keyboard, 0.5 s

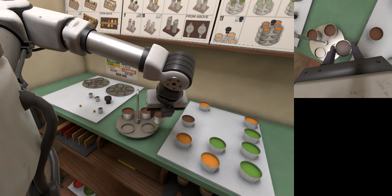R 60 279 405, -4 85 53, 100 -1 9, 47. Camera 364, 2 48 88, 100 -5 0

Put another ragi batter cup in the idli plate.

> a33 f17 s2 q4 x10
